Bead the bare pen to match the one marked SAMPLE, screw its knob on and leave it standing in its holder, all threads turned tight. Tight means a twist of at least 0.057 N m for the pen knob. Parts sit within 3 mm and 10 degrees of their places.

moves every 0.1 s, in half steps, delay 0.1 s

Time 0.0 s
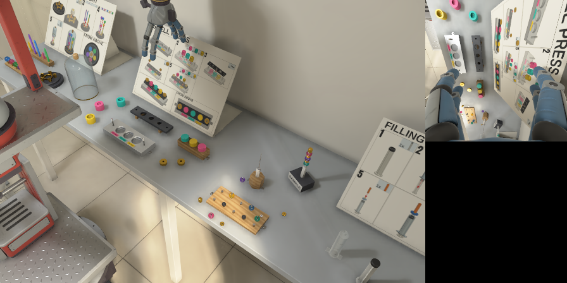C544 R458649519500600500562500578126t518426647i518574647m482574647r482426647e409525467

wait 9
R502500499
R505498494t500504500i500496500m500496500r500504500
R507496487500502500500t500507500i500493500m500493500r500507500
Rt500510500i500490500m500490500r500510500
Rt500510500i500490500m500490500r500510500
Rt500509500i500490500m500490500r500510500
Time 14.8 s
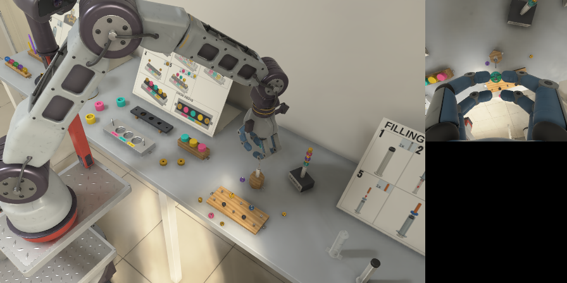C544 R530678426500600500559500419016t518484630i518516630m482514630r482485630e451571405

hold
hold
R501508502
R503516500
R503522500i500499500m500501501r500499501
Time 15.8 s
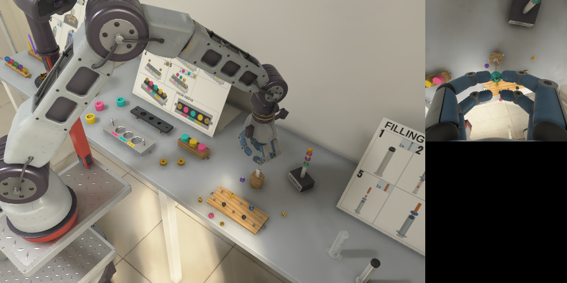C544 R531684427500600500559500419015t518485631i518516631m482514630r482486630e453573405

R500510500
R500512500t500501500
R500516500
R500520500
R500528500
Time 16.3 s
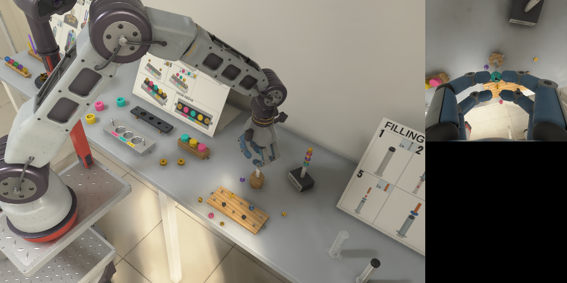C544 R531687427500600500559500419015t518485630i518516631m482514630r482486630e454574406

R500536500
R500540500
R500538500
R500532500
R500526500
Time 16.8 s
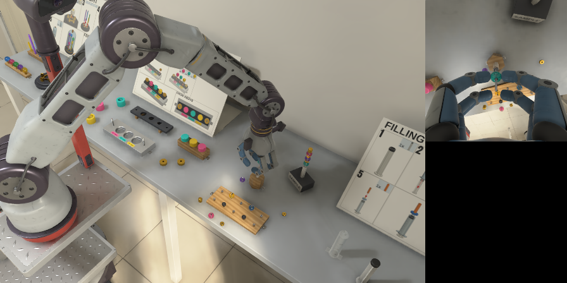C544 R531696427500600500559500419015t518485630i518516631m482514630r482486630e458577407

R498518501
R498510501
R500504500
hold
hold
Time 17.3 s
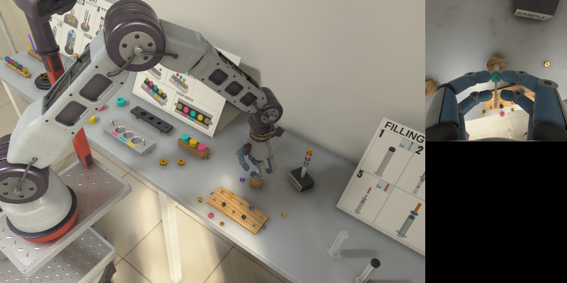C544 R531700427500600500559500419015t518485630i518516631m482514630r482486630e460579407

hold
Ri500499500
Rt500501500i500499500
Rt500499500i500501500
R500498500500502500500m500501500r500499500
R500490500t500498500i500502500m500502500r500498500
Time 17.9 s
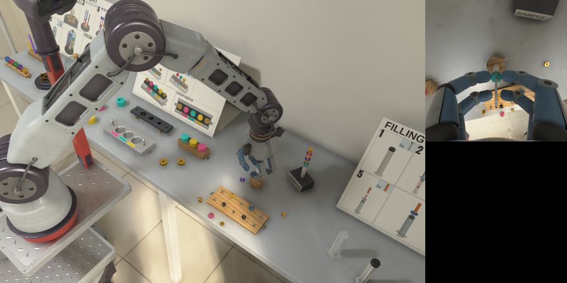C544 R531700427500600500559500419016t518485631i518516631m482514630r482486630e460579407

R500480500500504500500t500498500i500502500m500503500r500497500
R498460501500510500500t500495500i500505500m500506500r500494500
R498438501500518500500
R498414501500524500500m500504500r500496500
R504402495500526500500
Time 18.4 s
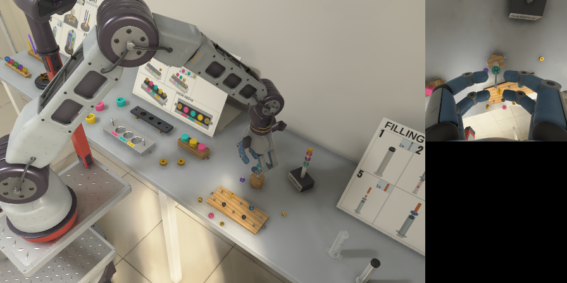C544 R531692427500600500552500414025t518480631i518520631m482519630r482481630e456575406

R518420474500526500500m500501500
R532456450501526502500
R541512435501520502500
R543556434500514500500
R539584439498508501500
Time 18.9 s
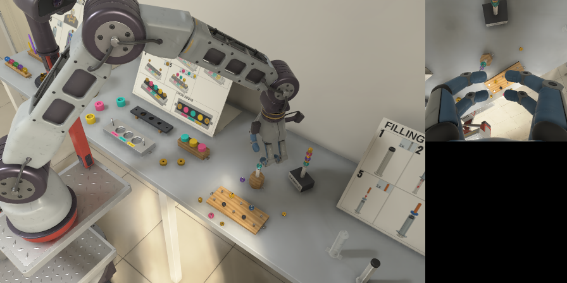C544 R538679416500600501530501405027t518479631i518522631m482521631r482479631e457575400

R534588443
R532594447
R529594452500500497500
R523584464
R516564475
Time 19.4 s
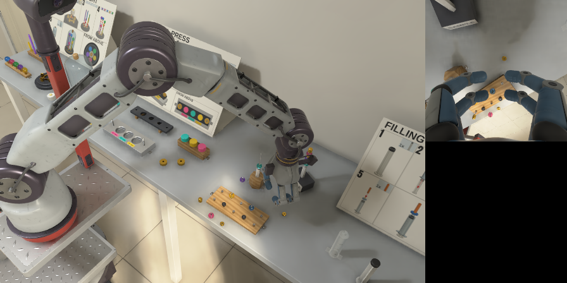C544 R546701403499600500527501404027t518479631i518522631m482521631r482479631e469586395

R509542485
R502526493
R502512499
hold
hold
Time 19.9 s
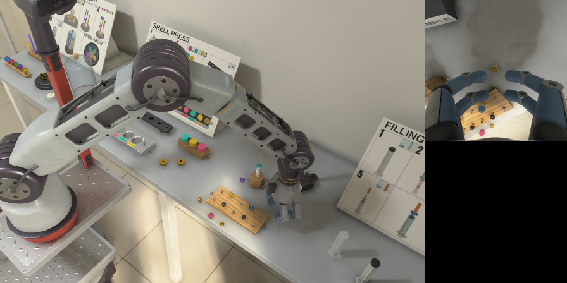C544 R548712399500600500527500404027t518479631i518522631m482521631r482479631e474593394

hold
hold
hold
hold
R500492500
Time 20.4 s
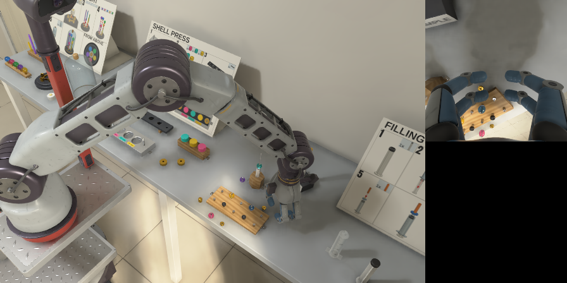C544 R548712399500600500527500404027t518479631i518522631m482521631r482479631e474593394

R500484500
R500474500
R500466500
R500448500
R500438500
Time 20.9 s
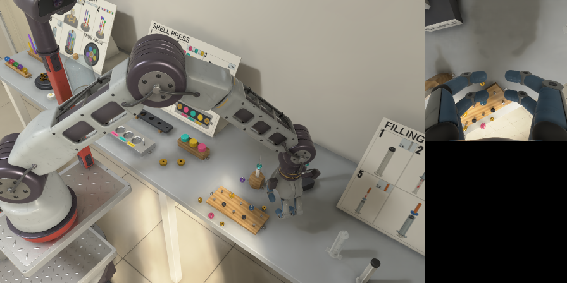C544 R548704399500600500527500404027t518479631i518522631m482521631r482479631e470588393

R502442499
R500460500
R500474500
R500486500
R500494500
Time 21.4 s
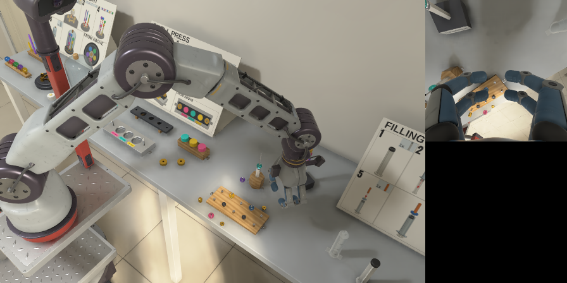C544 R548694399500600500527500404027t518479631i518522631m482521631r482479631e467584393

hold
hold
hold
R502500496498492501500t500501500i500498499m500499500r500501500
R502500493498482501500t500504499i500494498m500495498r500505498
R503502488500464500500t500501500i500498499m500499500r500501500
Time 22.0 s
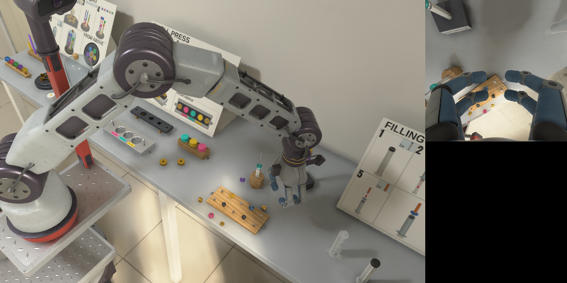C544 R548693399500600500530500404027t518479631i518522631m482521631r482479631e467584393

R504504482500446500500t500503499i500495498m500495498r500505498
R502510480500428500500t500499501i500501501m500501501r500499501
R498514484500416500500
R496516488500410500500
R497516492500408500500
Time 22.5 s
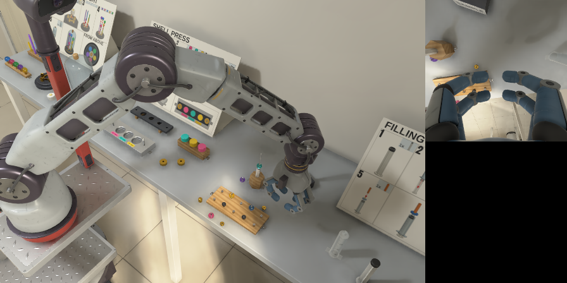C544 R549696395500600500580500440022t518480631i518518630m482519630r482481630e468585391

R498516497500410500500
R498514501500410500500
R498514504500410500500
R498514507500410500500
R497514510500410500500
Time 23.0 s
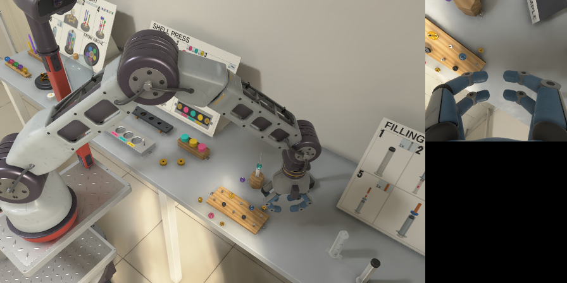C544 R548699394500600500599500512023t518480631i518519631m482519631r482481630e469586391

R497516512500408500500
R497516515500408500500
R496516518500410500500
R495514519500410500500
R492514519500410500500
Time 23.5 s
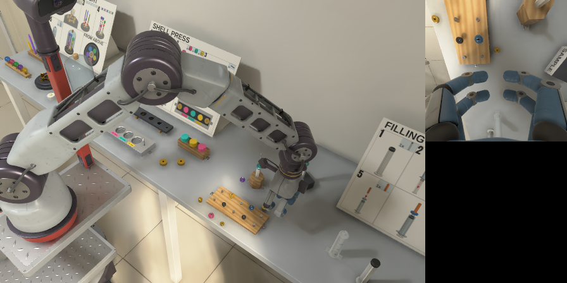C544 R547704399500600500549500587023t518480631i518519631m482519631r482481630e470588393

R492514522500410500500
R488516524500410500500
R486516524500410500500
R486516524500410500500
R486516524500412500500
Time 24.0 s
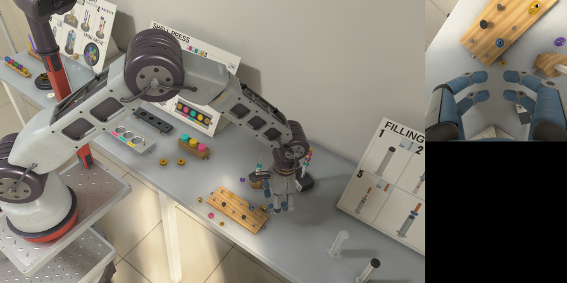C544 R544708404499600500476500597023t518480631i518519631m482519631r482481630e470588396

R484516522500416500500
R488512517500432500500
R491510512500452500500
R495508509500472500500
hold
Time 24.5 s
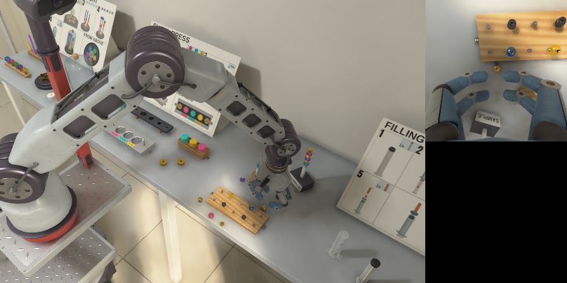C544 R541712409499600500419500558023t518480631i518519631m482519631r482481630e470589399

hold
R500500500
hold
hold
R500514503502494499500
R500526503502488499500
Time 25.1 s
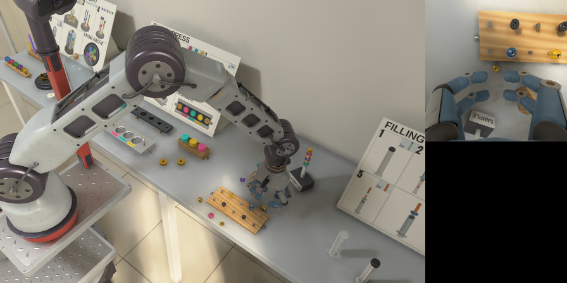C544 R541712410500600500417500556023t518480631i518519631m482519631r482481630e470589399

R498534501500488500500
R498534501500490500500
R498528501
R500516500
R500508500
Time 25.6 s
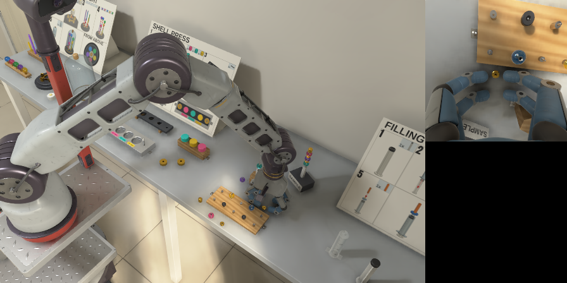C544 R540720410500600500413500549023t518480631i518519631m482519631r482481630e473593400

R500504500
R500504500
hold
Ri500501500
hold
Rt500502500i500499500m500498500r500502500
Rt500505500i500496500m500495500r500505500
hold
Rt500504500i500496500m500495500r500505500
Rt500503500i500496500m500495500r500505500
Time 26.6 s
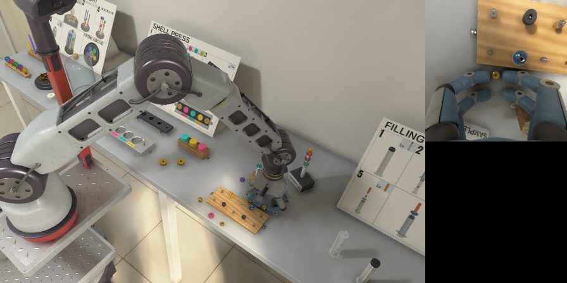C544 R541721410500600500413500549016t518484630i518517630m482516630r482484630e473593400

Ri500496500
Rt500503500
Rt500501499i500496498m500496498r500504498
Rt500502499i500496498m500496498r500504498
R500498500t500502499i500495498m500495498r500505498
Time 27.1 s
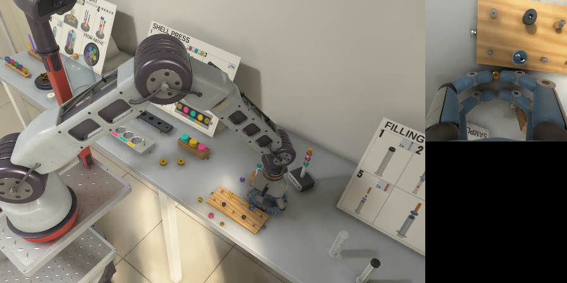C544 R541721410500600500413500549009t518488630i518513630m482511630r482489630e473593400

R500490500
R500480500t500503499
R499470498t500504498i500495498m500497499r500503499
R500454497t500505498i500494498m500496499r500504499
R502440496i500493497m500495498r500505498
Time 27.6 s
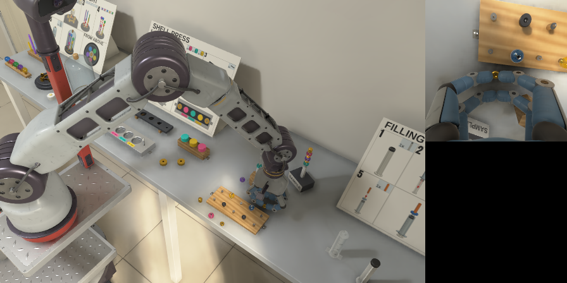C544 R540717410500600500413500549007t518488630i518511630m482507628r482493628e472591400

R500430497
R500424500t500503498i500494497m500498499r500502499
R501420504t500503499i500496498m500499500r500501500
R500422510t500502499m500500501r500500501
R498424517498506501500i500497499
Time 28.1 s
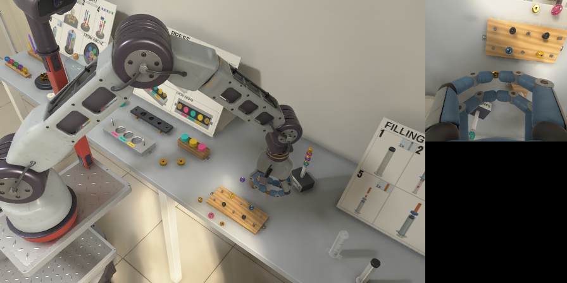C544 R541698410500600501413500549007t518488630i518511630m482506629r482494629e464582398

R498426524498518501500t500501499i500498499m500501500r500499500
R499432534500536500500
R499442541500554500500m500501500r500499500
R499454554501570502500
R497470558501576502500t500501500i500499500
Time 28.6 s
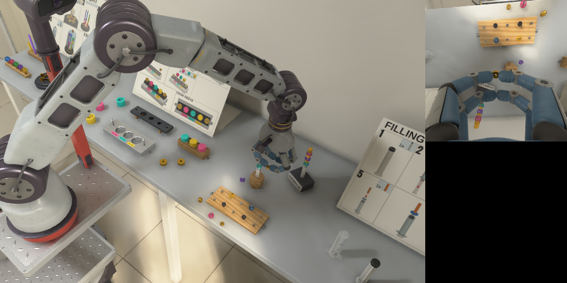C544 R540679417500600500428500569007t518488630i518511630m482508630r482492630e457575401

R496488554500566500500
R496500544500550500500
R496506528501528502500
R498506514
R499504506502502499500
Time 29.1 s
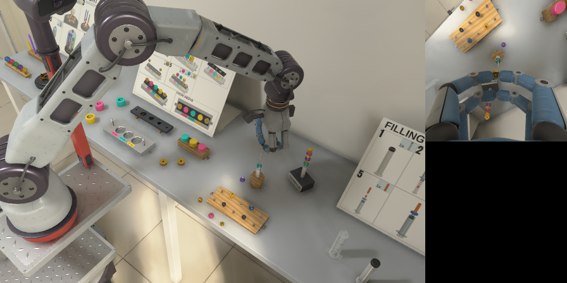C544 R539676430500600500472500596007t518489631i518512631m482508630r482492630e456576407

R500502503
hold
hold
hold
R500510500
R498520501
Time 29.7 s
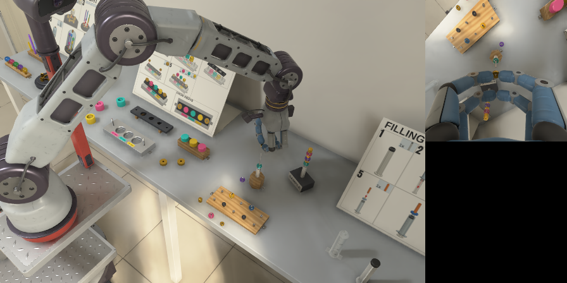C544 R539676431500600500473500596007t518489631i518512631m482508630r482492630e456576407

R498528501
R497526500
R500522500
R500516500
R500512500
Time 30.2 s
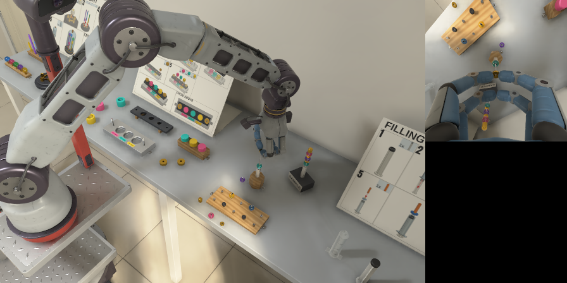C544 R539683431500600500473500596007t518489631i518512631m482508630r482492630e458578407

R500510500
R502510499
R500512500
R500516500
R500522500
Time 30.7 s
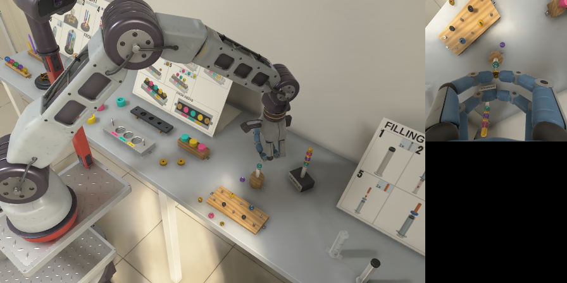C544 R539686431500600500473500596007t518489631i518512631m482508630r482492630e459578408

R500528500
R500534500
R500532500
R500526500
R500516500
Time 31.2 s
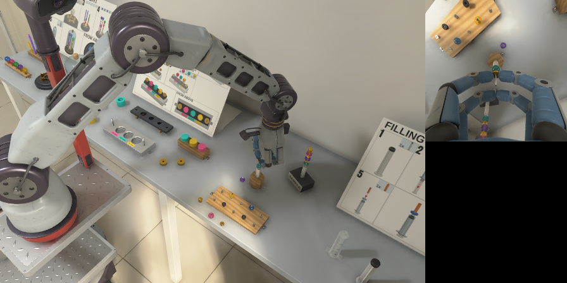C544 R539694431500600500473500596007t518489631i518512631m482508630r482492630e462582409

R500510500
R500504500
hold
hold
hold
Ri500499500
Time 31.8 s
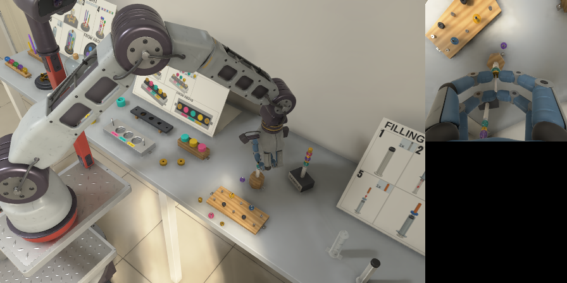C544 R539696431500600500473500596007t518489631i518512631m482508630r482492630e463582409

R500500500498502501500t500499500i500501500
Rm500501500r500499500
R499492498500508500500t500498500i500502500m500502500r500498500
R500480497500516500500t500496500i500504500m500506500r500494500
R501460494500536500500t500493500i500507500m500510501r500490501
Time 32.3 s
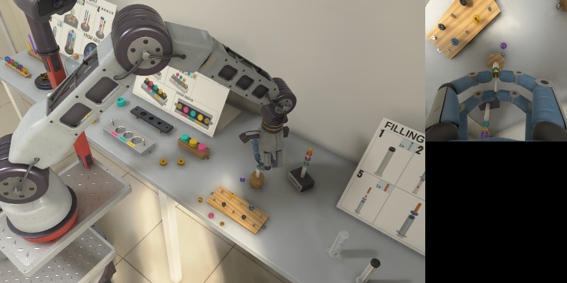C544 R539695431500600500475500597009t518488631i518512631m482509630r482491630e462582409

R498444491500556500500t500491501i500509500m500511501r500488501
R485426494500572500500t500494500i500506500m500509501
R469426499500578500500m500505500
R445468510500566500500
R431524518500550500500
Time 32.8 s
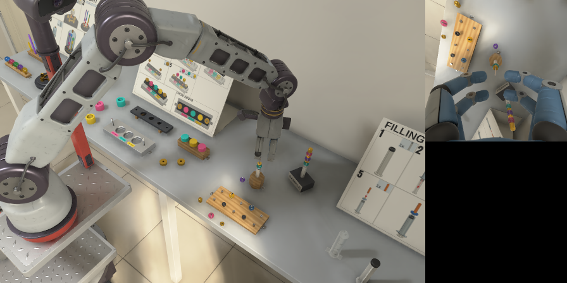C544 R536680429500600500528500596027t518478631i518521631m482521631r482479631e455574406

R438566521501528502500
R452584517501510502500
R469600512
R479598509500500500500
R486586505
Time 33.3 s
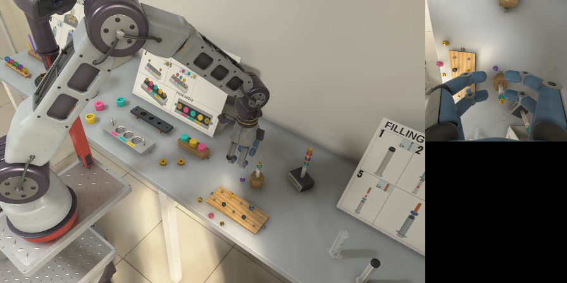C544 R521696433500600500550500586027t518478631i518521631m482521631r482478631e453573410

R492566503
R497542500
R500524500
R500510500
hold
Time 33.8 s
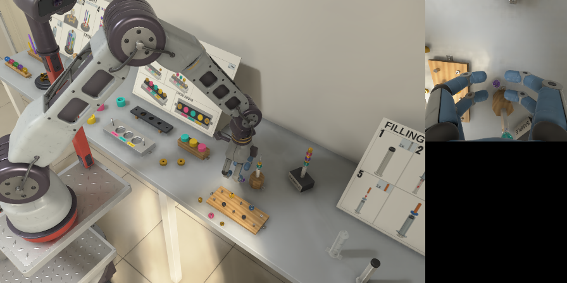C544 R519712434500600500550500586027t518478631i518521631m482521631r482478631e459580413

R500500500
hold
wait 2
R502512499
R502526499
R502534499
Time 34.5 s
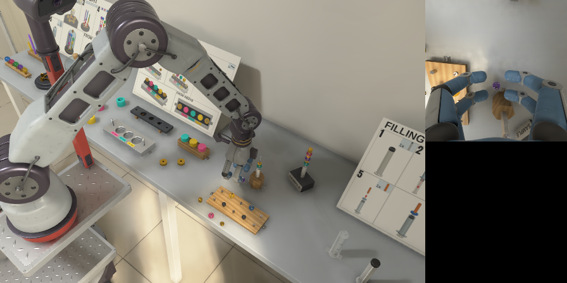C544 R520714434500600500550500587027t518478631i518521631m482521631r482478631e460581413

R500532500
R500526500
R500516500
R500510500
hold
